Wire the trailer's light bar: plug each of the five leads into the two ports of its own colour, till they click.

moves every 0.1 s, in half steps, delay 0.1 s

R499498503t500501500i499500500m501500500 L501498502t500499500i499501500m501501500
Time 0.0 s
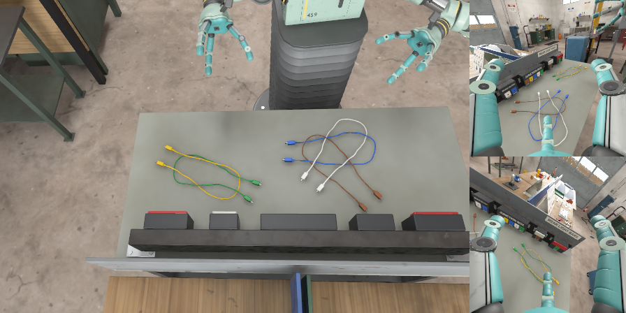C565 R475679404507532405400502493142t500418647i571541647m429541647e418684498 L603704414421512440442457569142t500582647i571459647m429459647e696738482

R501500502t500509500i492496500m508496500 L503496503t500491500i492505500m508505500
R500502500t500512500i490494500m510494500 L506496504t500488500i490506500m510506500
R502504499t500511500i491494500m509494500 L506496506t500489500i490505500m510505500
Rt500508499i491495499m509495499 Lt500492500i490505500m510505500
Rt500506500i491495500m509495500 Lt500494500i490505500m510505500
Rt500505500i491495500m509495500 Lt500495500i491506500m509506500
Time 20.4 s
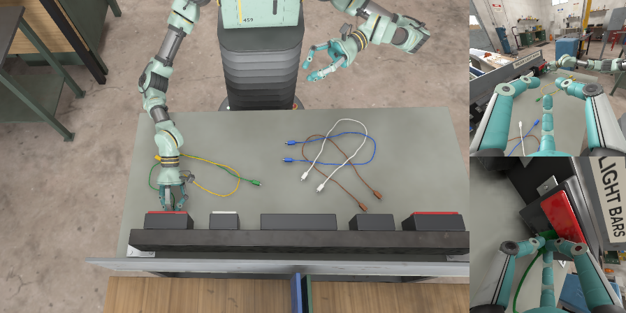C565 R426770326498551414412457477005t500487646i503502642m488507646e404750443 L540703409416512448448457574029t500523646i520489647m480489647e639737469

R498502490486500502500
R498502490486500502500
R498500488488500500500
R498500490490500500500
hold
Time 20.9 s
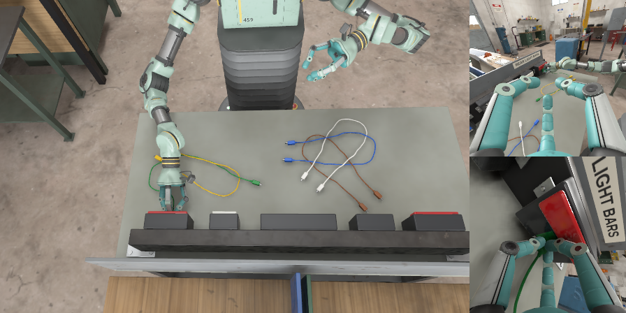C565 R426770325498544410413455481004t500487645i503501641m488507646e404752444 L540703409416512448448457574029t500523646i520489647m480489647e639737469

hold
hold
hold
R500500498t500514492i491495493m519487487
R500500502t500512494i494496496m515489490
R500500504t500509495i496498497m513490492
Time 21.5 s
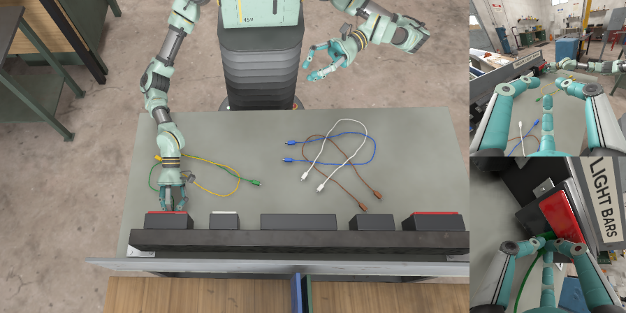C565 R426771325498542409413455481005t500487645i503502641m488507646e405753445 L540703409416512448448457574029t500523646i520489647m480489647e638737469

R500500506t500508496i498498499m511491494
Rt500507497i499499500m509491495
Rt500506497m508491495
Ri500499499m507492495
Rt500506498m507492496
Rt500505498
Ri500500501m506492496
Rt500502499i500500501m503496498
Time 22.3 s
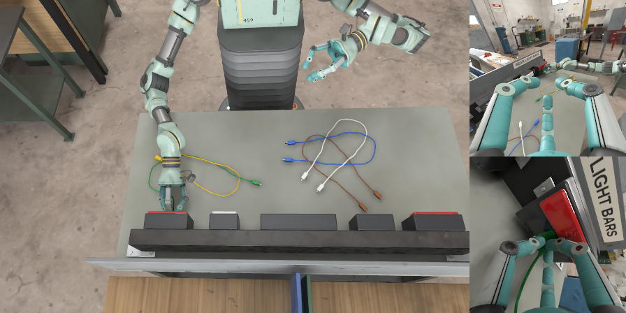C565 R426771325497542409413455481007t500486646i505502642m487508646e404753445 L540703409416512448448457574029t500523646i520489647m480489647e639737469

R500500504t500500499i499500500m501500500
R500498506t500498500i501501500m499501500
R500494510t500497500i503501500m498501500
R501484520t500496500i504502499m496501499
R505472534t500494500i509505501m494502500
R517462549500490500500i510506503m494502500
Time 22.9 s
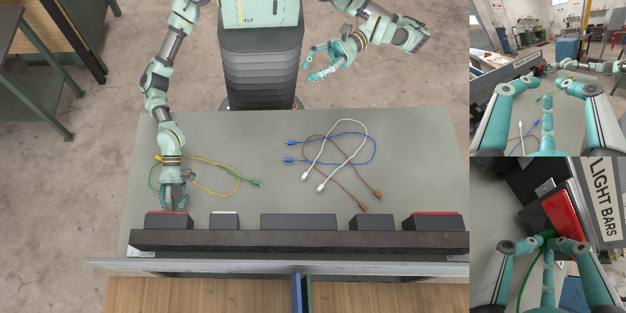C565 R426769328497542409413455481016t500481646i509505642m484511646e403754447 L540703409416512448448457574029t500523646i520489647m480489647e639737469

R534458559504476502500t500496501i509506504m496501501
R550464564506462504500i506504503
R566474560506454504500i504503501
R576484552506450504500i503502501
R585494545508448504500
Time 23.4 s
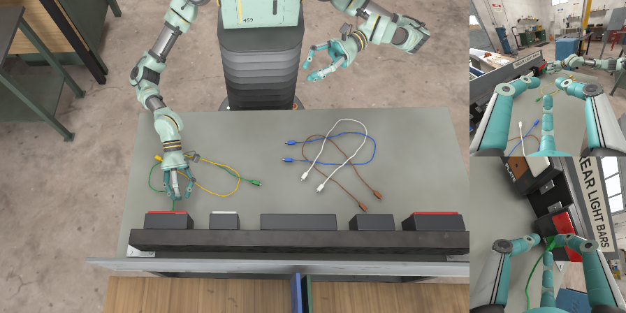C565 R437764339517545412421454461030t500477647i519511646m480512647e393749452 L540703409416512448448457574029t500523646i520489647m480489647e639737469

R589500539508448504500
R589504537508448504500e487458482
R591506535506450504500e495460476
R589506533506450504500e503464470
R591508531506450504500
